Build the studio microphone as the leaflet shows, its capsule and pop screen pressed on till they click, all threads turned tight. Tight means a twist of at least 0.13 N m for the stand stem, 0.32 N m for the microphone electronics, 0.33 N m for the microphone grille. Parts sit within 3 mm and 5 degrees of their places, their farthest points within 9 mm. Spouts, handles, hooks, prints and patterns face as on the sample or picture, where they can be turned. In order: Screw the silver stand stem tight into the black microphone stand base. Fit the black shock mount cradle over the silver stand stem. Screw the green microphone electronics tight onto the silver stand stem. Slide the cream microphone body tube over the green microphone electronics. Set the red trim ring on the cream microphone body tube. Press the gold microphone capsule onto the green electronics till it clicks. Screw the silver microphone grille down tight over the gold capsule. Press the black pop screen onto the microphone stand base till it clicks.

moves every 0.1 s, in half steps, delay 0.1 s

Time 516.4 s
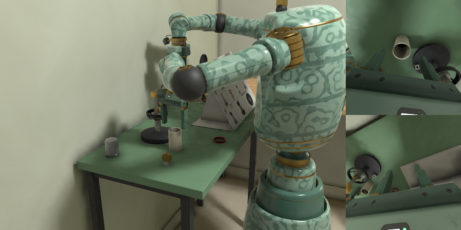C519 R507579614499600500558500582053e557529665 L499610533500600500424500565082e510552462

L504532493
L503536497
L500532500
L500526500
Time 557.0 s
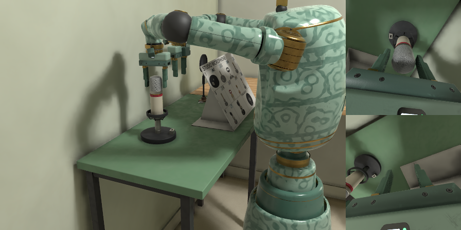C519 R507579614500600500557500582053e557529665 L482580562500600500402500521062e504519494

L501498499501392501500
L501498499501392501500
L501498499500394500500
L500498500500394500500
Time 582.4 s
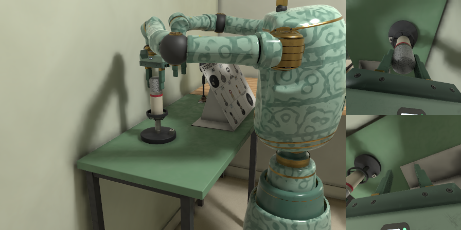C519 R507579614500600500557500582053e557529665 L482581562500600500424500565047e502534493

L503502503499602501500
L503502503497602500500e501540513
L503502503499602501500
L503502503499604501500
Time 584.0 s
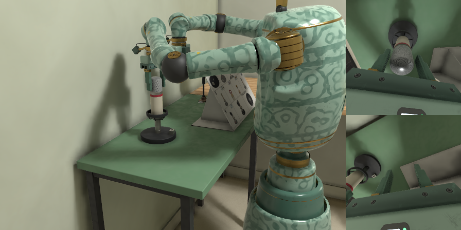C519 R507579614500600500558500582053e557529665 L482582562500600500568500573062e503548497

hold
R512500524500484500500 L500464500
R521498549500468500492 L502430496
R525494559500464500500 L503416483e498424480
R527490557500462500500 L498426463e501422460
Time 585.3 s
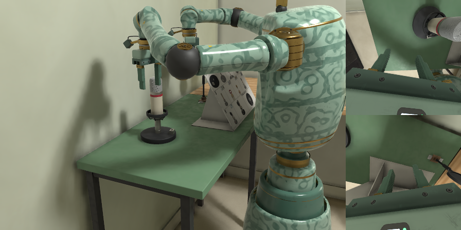C519 R520573644499600500492500600045e581524681 L479572526500600500568500573062e508539464

R524482554500462500500 L492532422
R525482556500464500500 L496524440
R525480556501464499500 L498512469
R524480554501462499500 L500504492
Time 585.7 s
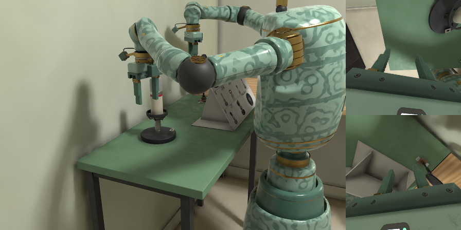C519 R525569656499600499464500593045e591522684 L478579509500600500568500573062e515545451

R522482556501462499500
R525484556500462500500
R527484555500462500500
R525486556503464500500
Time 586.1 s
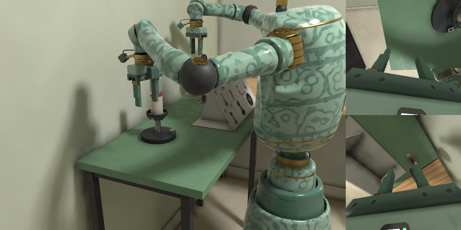C519 R531565668500600499439500579045e599522686 L478580508500600500568500573062e515545450

R525490556503464500500
R525496556501462499500
R524504554501464499500
R521510549500468500500
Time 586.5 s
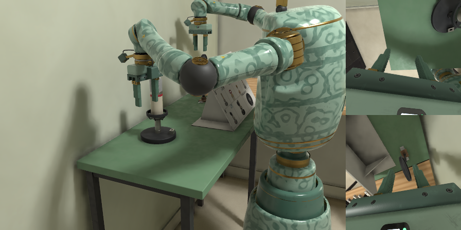C519 R536564680500600500419500559045e606523687 L478580508500600500568500573062e515545450

R513508529500480500500
hold
hold
hold
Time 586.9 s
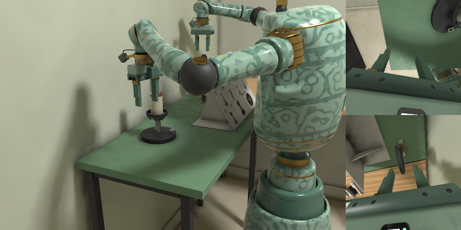C519 R539565687500600500411500546045e609524687 L478580508500600500568500573062e515545450

R506516492
R510534488
R509544492
R503548497
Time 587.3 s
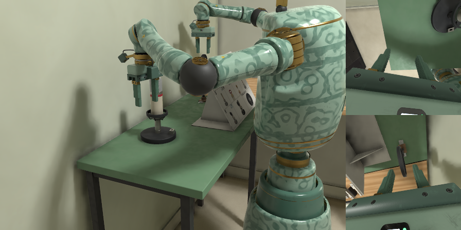C519 R540569686500600500411500546045e610526688 L478580508500600500568500573062e515545450

R501544499
R501534499
R500522500
R500512500
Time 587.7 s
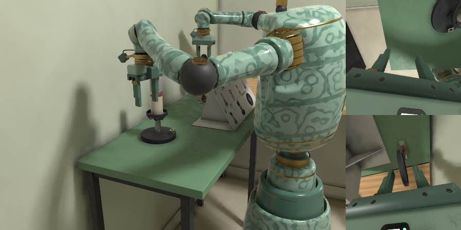C519 R540578685500600500411500546045e611529688 L478580508500600500568500573062e515545450

hold
R501500499
R501500499500498500460
R500500500500498500460
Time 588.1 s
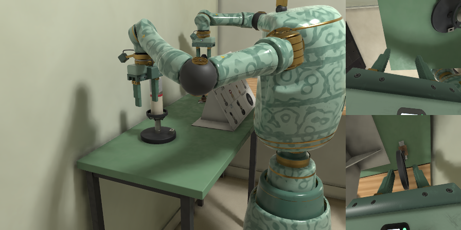C519 R540580685500600500411500546045e612530688 L478580508500600500568500573062e515545450

R500498500500500500460
hold
hold
hold
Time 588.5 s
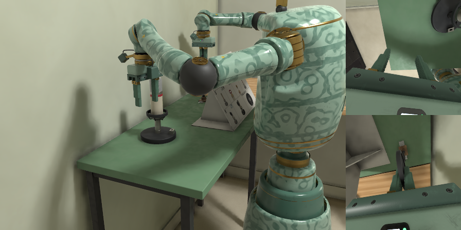C519 R540580685500600500411500545007e611530688 L478580508500600500568500573062e515545450

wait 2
R500474500
R500448494
R493440466500498500500
R482446434500494500500
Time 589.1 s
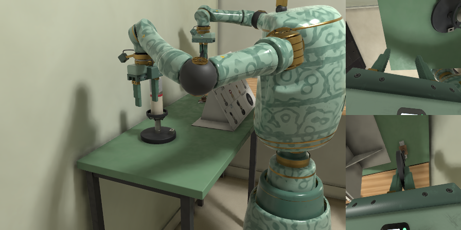C519 R540573684500600500411500545007e611528688 L478580508500600500568500573062e515545450

R474464412500494500500
R469482400499494499500e452470490
R469494394499494499500e444472487
R469498392499494501500e438480484
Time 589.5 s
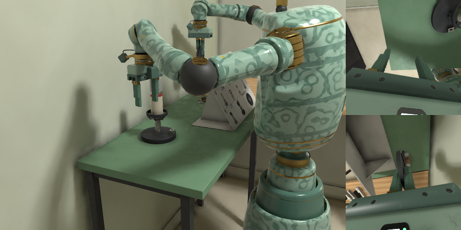C519 R534566664500600501409500541007e602522686 L478580508500600500568500573062e515545450

R471500393499494501500e434482480
R471500393497494500500
R469500392497494500500
R468500393499494501500
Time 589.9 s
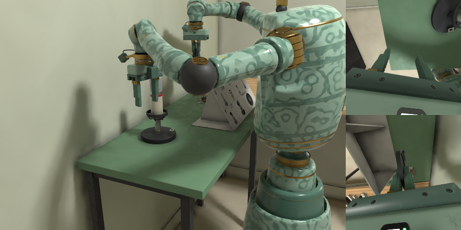C519 R527566641500600501407500537007e588518682 L478580508500600500568500573062e515545450

R469498394499494501500
R471498393497494500500
R469500392497494500500
R469500392499494501500
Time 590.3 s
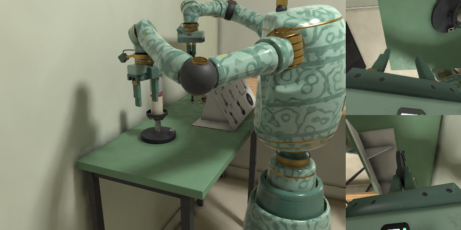C519 R520566618501600501405500532007e570515672 L478580508500600500568500573062e515545450

R471500393499494501500
R469500394499494501500
R468500393499494501500
R468502393499494501500
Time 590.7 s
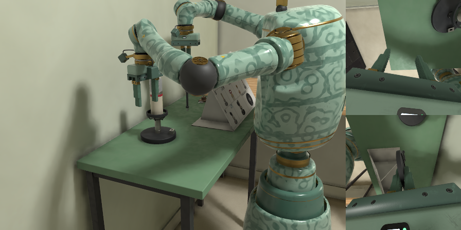C519 R513566595501600501404500528007e554514656 L478580508500600500568500573062e515545450

R469506394499494501500
R472510400499496501500
R476512416499496501500
R481512436499496501500
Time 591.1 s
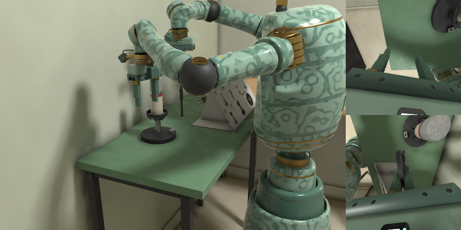C519 R506567573501600501403500524007e543514636 L478580508500600500568500573062e515545450

R490508466
R496502490
hold
hold
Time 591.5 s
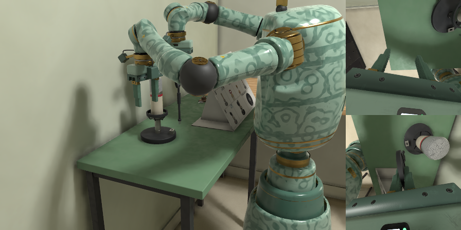C519 R504569566500600500403500523007e540515628 L478580508500600500568500573062e515545450

R481502485
R463504472
R463508472500502500500
R472510479501502501500
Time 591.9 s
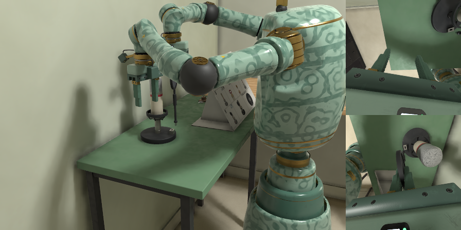C519 R499570563501600500403501523007e538515623 L478580508500600500568500573062e516545450

R488510490
R497508497
R500508500
R501508501
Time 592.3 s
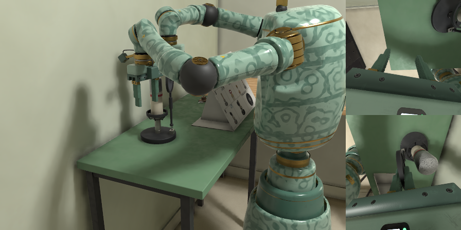C519 R496572561500600501403500524007e537517618 L478580508500600500568500573062e515545450

R503508500
R501508499
R500508500
R500506500
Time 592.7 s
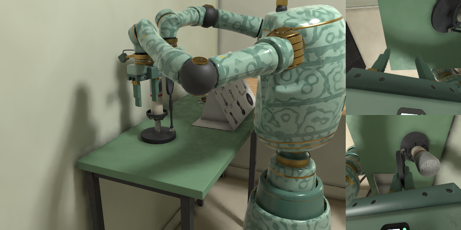C519 R496574561500600501403500524007e537518618 L478580508500600500568500573062e515545450

R501504501
hold
hold
hold
R501502499
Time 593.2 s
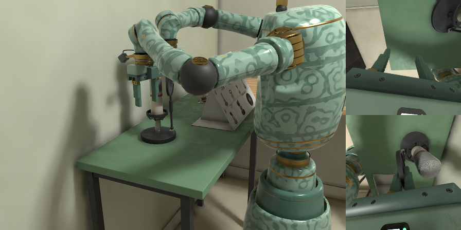C519 R496575561500600501403500524007e537519619 L478580508500600500568500573062e515545450

R500508500
R500510500
R501508501
R501510501
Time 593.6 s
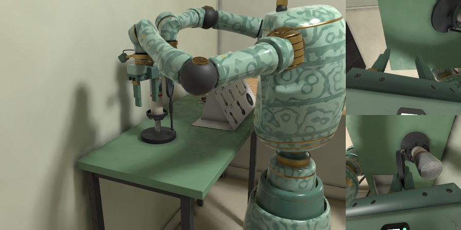C519 R496576561500600501403500523007e537520619 L478580508500600500568500573062e515545450

R500514500
R499518501
R499522501
R499526501
R499530501
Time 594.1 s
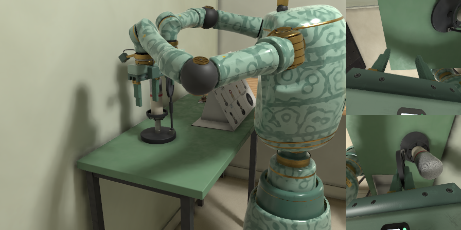C519 R496576561500600501403499524007e537520619 L478579508500600500568500573062e516545450

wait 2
R499522501
R500514500 L497500500
R500506500
R500498500
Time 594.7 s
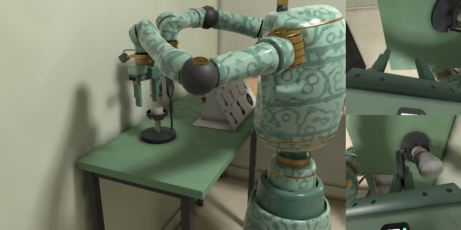C519 R496576561500600501403499524007e537520619 L478580508500600500568500573062e515545450

hold
hold
R500498500499500499517
hold
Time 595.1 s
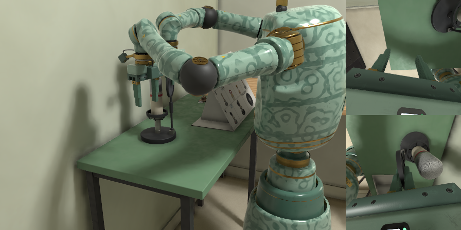C519 R496576561500600501403499523007e537519619 L478580508500600500568500573062e515545450

hold
R503498500
hold
hold
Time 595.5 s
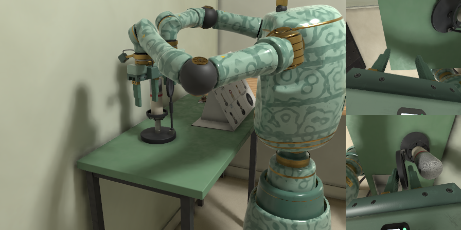C519 R496576561500600500403500523024e537519619 L478580508500600500568500573062e516545450

hold
R500474500
R501444501
R504422504
R507416513
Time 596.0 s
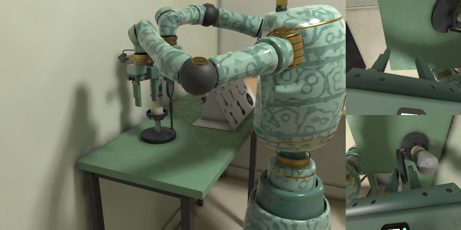C519 R496570561500600500403500524024e538516619 L478580508500600500568500573062e516545450

R517436542
R529460572500500500540
R536478587500500500540
R538486590501500499540e530496587
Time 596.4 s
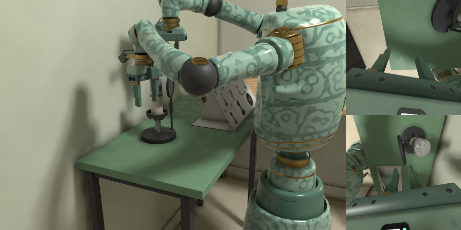C519 R500556569500600500403500523036e542507626 L478580508500600500568500573062e516545450

R538490587501500499540
R536496585500500500540
R530506570499500499510
R522514553
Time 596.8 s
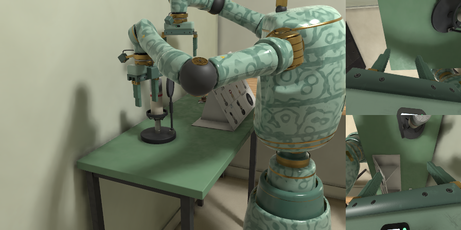C519 R508554588499600500403499523109e550506646 L478580508500600500568500573062e515545450

R512512527
R505506509
hold
hold
